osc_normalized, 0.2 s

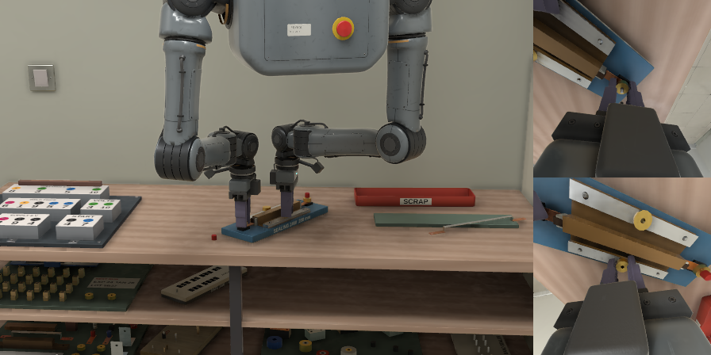R 332 -48 46, 0 1 -100, 92 -39 0, 21. L 280 88 45, 0 0 -100, -89 46 0, 22. Base. Camera -1661 489 713, 94 -23 -27, -24 -97 -1

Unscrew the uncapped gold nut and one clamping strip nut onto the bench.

[0.000, 0.000, 0.000, -0.004, -0.002, 0.667, 1.00, -0.002, 0.002, 0.000, -0.003, -0.007, 0.664, 0.99, 0.000, 0.000, 0.000]
